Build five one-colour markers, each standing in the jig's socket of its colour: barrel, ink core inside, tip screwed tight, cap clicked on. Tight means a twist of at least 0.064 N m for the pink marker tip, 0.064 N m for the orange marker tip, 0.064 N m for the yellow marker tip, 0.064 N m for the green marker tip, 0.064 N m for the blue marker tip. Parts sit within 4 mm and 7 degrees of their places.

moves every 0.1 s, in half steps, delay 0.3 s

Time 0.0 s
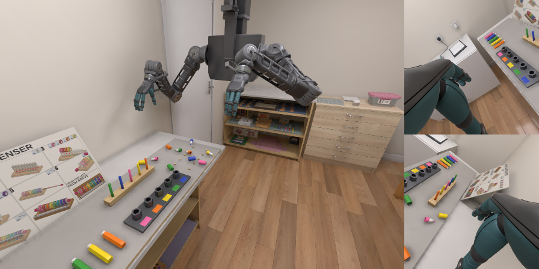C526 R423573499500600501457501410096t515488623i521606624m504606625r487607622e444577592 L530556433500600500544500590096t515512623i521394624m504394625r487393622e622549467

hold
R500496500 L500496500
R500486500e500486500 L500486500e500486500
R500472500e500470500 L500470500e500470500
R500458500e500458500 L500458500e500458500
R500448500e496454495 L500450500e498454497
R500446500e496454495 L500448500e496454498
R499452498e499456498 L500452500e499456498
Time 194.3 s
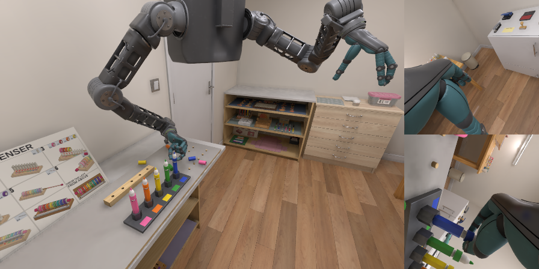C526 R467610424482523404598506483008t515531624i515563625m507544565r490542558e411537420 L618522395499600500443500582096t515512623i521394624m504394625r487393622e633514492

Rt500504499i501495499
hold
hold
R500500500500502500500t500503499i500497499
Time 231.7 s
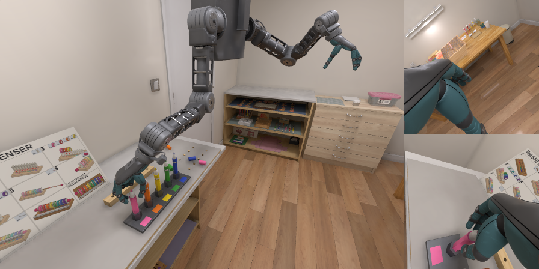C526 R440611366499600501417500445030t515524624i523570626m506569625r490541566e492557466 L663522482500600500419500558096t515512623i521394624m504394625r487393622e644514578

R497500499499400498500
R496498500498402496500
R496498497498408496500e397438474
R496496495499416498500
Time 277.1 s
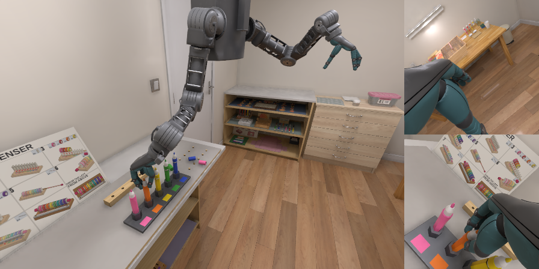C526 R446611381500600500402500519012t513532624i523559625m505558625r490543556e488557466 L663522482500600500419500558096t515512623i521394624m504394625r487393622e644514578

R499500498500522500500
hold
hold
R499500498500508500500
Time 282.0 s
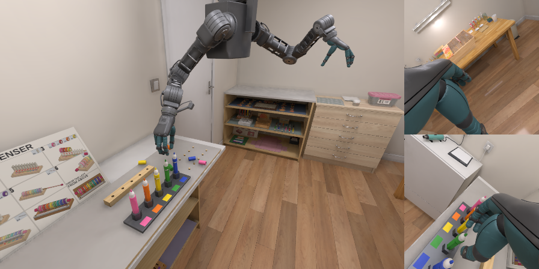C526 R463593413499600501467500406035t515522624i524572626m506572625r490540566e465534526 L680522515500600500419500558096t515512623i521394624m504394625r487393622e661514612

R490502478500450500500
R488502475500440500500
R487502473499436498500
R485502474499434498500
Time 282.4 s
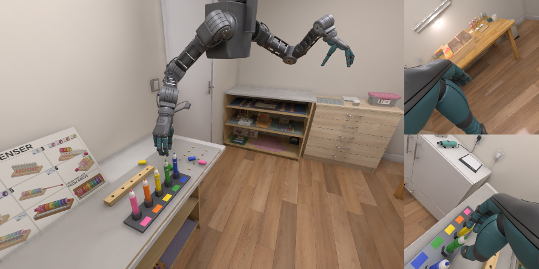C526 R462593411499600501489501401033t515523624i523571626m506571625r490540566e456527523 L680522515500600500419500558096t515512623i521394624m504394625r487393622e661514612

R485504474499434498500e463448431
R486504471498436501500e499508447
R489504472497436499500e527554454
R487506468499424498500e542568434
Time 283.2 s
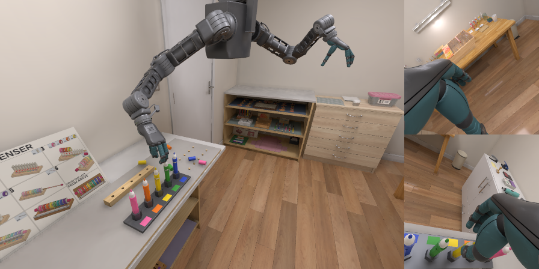C526 R456595399500600500577500436033t515523624i523571626m506571625r490540566e450522495 L680522515500600500419500558096t515512623i521394624m504394625r487393622e661514612

R494558492500476500500
R496560502501492502500
R500546500
R499526498
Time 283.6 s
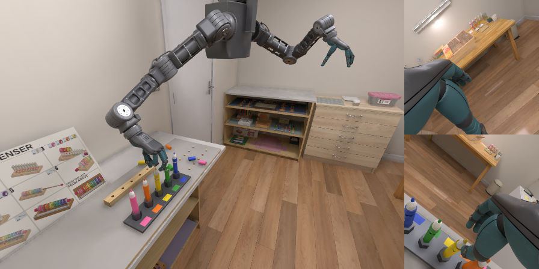C526 R454603394501600500595499469033t515523624i523571626m506571625r490540566e457522475 L680522515500600500419500558096t515512623i521394624m504394625r487393622e661514612

hold
hold
hold
R500500500500504500500t500505500i500494500m500496500
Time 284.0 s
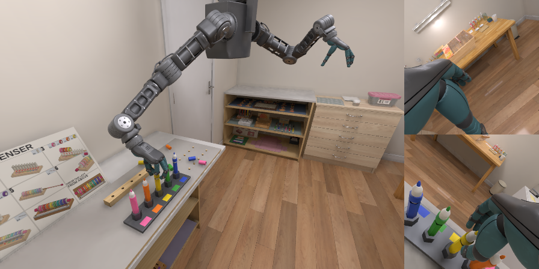C526 R454609394500600500595500470033t515523624i523571626m506571625r490540566e460524472 L680522515500600500419500558096t515512623i521394624m504394625r487393622e661514612

hold
R498500501500504500500i500494500m500496500
R500498500500504500500t500504500i500494500m500496500
R500500500500506500500t500504500i500494500m500496500
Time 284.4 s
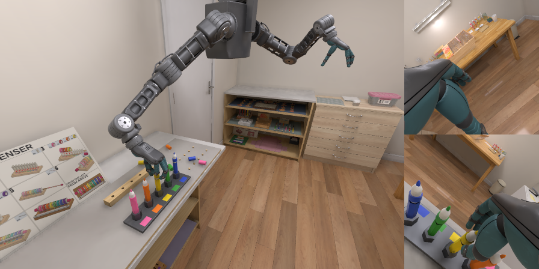C526 R453609394500600500595500469026t515526624i523567626m506568625r490540566e460524472 L680522515500600500419500558096t515512623i521394624m504394625r487393622e661514612

Rt500504500i500494499m500496500
R500500500500504500500t500499500i500498499m500495500
R500500500500506500500
R500500500500522500500m500495500
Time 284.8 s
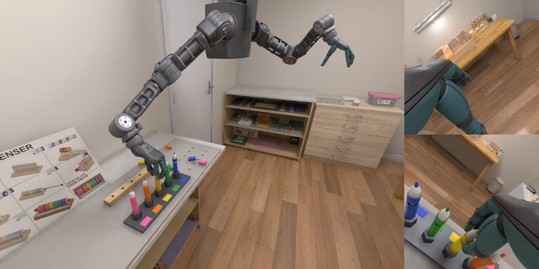C526 R453609394500600500594500466018t515529625i524561626m506563625r490540566e459525473 L680522515500600500419500558096t515512623i521394624m504394625r487393622e661514612

R500502500500544500500m500495500
R499504503502572499500i500501500m500495500
R498502501502592499500t501505499i500499500m500500499e478510594
R498502501500594500500t501511498i500497499m500498498r500501498
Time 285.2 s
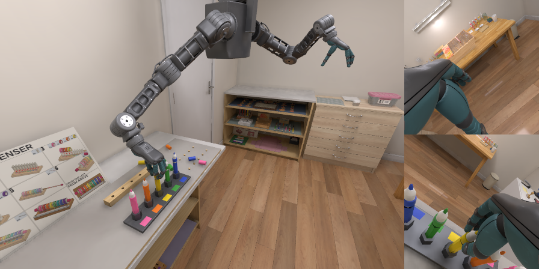C526 R453609394500600500587500451017t515527625i523560625m506558625r490540566e458526479 L680522515500600500419500558096t515512623i521394624m504394625r487393622e661514612

R500500500500586500500t502515496i499494498m500496497r500500497e504518573
R502500499499580498500t502514496i499493498m500494497r500500497e532542562
R504500498499580498500i498492497m500493497r500500497e545550552
R502500499500580500500r500500497
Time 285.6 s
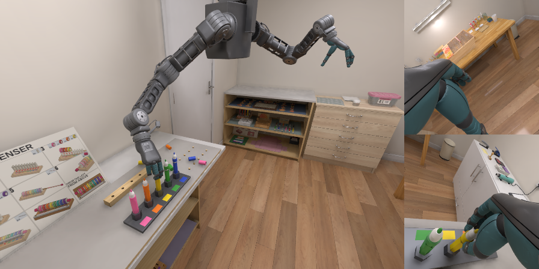C526 R453610394499600501542501409014t514531624i524561625m506558625r490541564e455528496 L680522515499600500419500558096t515512623i521394624m504394625r487393622e661514612

R499500498500582500500r500500497
R499500498500584500500i499492498m499494498r500500497
R500500500501586502500
R500502500503594501500r500501497e606562476
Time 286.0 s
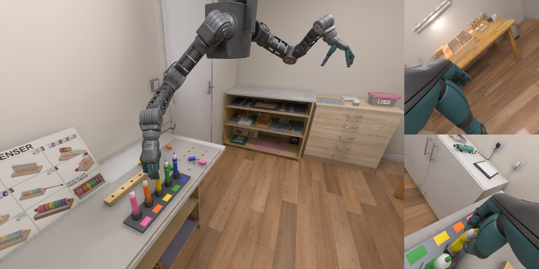C526 R453609394500600500487500401013t514531624i523560625m507557624r490540561e465539505 L680522515500600500419500558096t515512623i521394624m504394625r487393622e661514612

R500502500502604499500
R500502500502610499500
R502502499503612501500t503513496r500501499
R500500500503610501500
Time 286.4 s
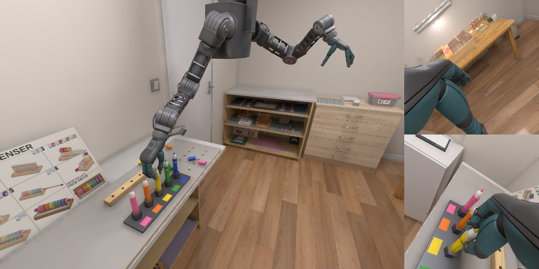C526 R453610394501600500429500429013t514531624i524560625m506556625r490541557e486551501 L680522515500600500419500558096t515512623i521394624m504394625r487393622e661514612

R502500499504606500500
R500500500504606500500
R502500499504608500500
R502500499502612499500
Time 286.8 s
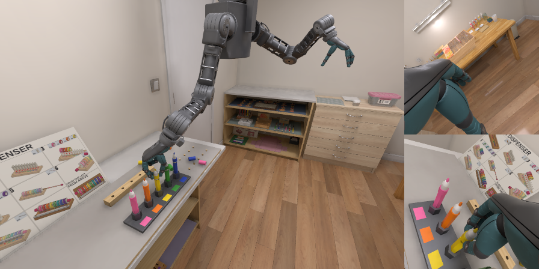C526 R453610394500600499400500498013t514531624i524560625m506556625r490542556e504554483 L680522515500600500419500558096t515512623i521394624m504394625r487393622e661514612

R502500499502612499500
R500500500504606498500
R500500500504598498500
R501500502503586496500
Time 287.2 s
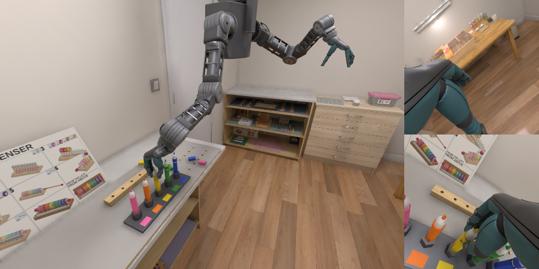C526 R453610394500600499427501568013t514530624i524560625m506556625r490542556e509544459 L680522515500600500419500558096t515512623i521394624m504394625r487393622e661514612

R503498501501556497500
R503498501501524497500
hold
hold
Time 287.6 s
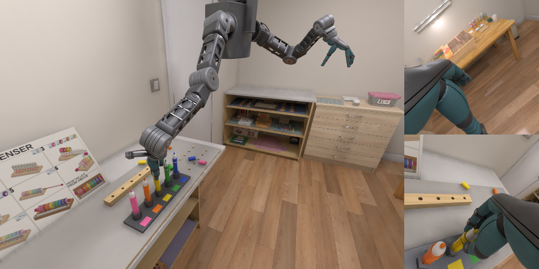C526 R453610394500600499476500597013t514530624i524560625m506556625r490542556e499528444 L680522515500600500419500558096t515512623i521394624m504394625r487393622e661514612

Rm500496498r500501499
R500500500500500500500
R499500498500496500500t502508498i499496498m500498499
R499500498500488500500t500501500i500499500m500499500r500499501
R500500500500476500500t500498500i500502500m500502500
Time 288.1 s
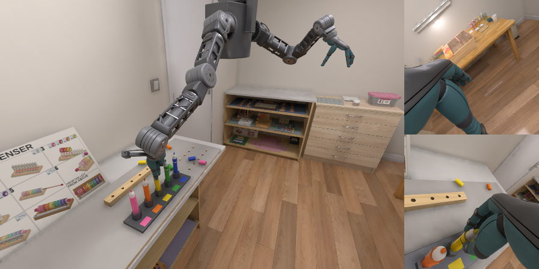C526 R453610395500600500478500598013t514530624i524560625m506556625r490543555e498527443 L680522515500600500419500558096t515512623i521394624m504394625r487393622e661514612

R500500500500462500500t500496500i500504500m500504500
R500500500500446500500t500492500i500509500m500512500r500499502
R500500500498430501500m500514500r500499505
R501502502498416501500t500498500i500505500m500509500r500499505
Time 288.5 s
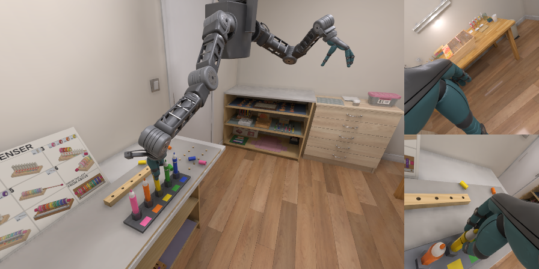C526 R453610395500600500463500593017t514528624i524562625m506558625r490542556e502532447 L680522515500600500419500558096t515512623i521394624m504394625r487393622e661514612

R500502500500404500500m500503500r500499506
R499500498500396500500t501502500r500499505
R499500498498392501500
R500500500498392501500r500500502
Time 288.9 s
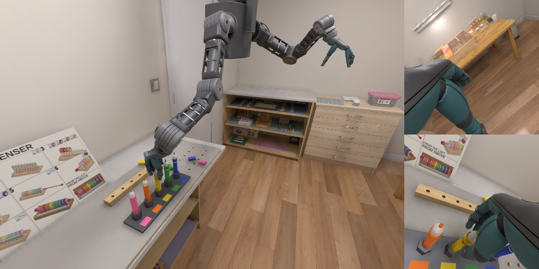C526 R453610394501600500419500558032t514523624i524570625m506570625r490541562e509546463 L680522515500600500419500558096t515512623i521394624m504394625r487393622e661514612

R500498500498392501500
R499498498498392501500e439512604
R499500498498390501500
R499500498497390499500
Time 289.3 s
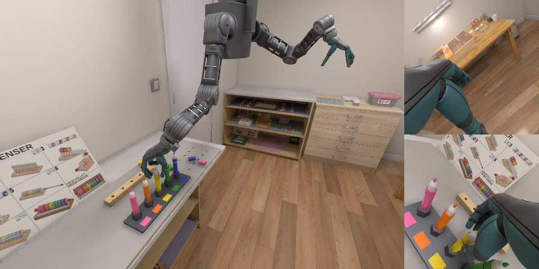C526 R453610394500600501401500486031t515524624i524570625m506570625r490540566e505554485 L680522515500600500419500558096t515512623i521394624m504394625r487393622e661514612

R499498498497392499500
R497498499497396499500e376446546
R497496499497404499500
R497498499499410498500
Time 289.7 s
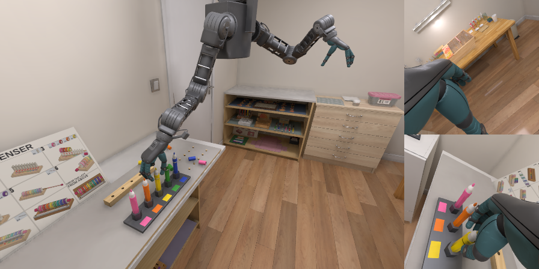C526 R453610394499600501439500421031t515524624i524570625m506570625r490540566e487552502 L680522515499600500419500558096t515512623i521394624m504394625r487393622e661514612

R499500498499416498500
R496498497499418498500e426434464
R496498497501420497500
R498498496499418498500
